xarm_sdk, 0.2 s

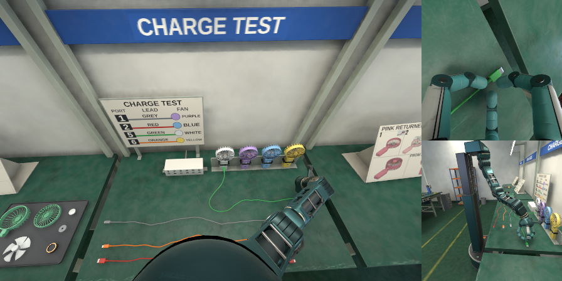R 424 -503 21, 0 -52 -85, -87 -42 26, 19, tips 0 -18 136, 15 9 137, -16 9 136. Base. Head -3 48. Camera 109 -6 795, 67 -4 -74, -6 -100 0
arm.set_servo_cartesian([424.4, -502.5, 21.0, 163.1, -26.8, -56.5])
arm.set_gripper_position(109)
arm.move_thumb(0.0, -17.5, 136.2)
arm.move_index(15.3, 8.9, 136.5)
arm.move_middle(-15.5, 9.0, 136.3)
base.move(0.0, 0.0, 0.0)
head.move(-3.3, 47.8)

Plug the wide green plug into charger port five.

arm.set_servo_cartesian([423.9, -512.3, 13.0, 163.2, -27.0, -56.5])
arm.move_thumb(0.0, -17.6, 136.2)
arm.move_index(15.5, 8.8, 136.5)
arm.move_middle(-15.4, 9.3, 136.3)
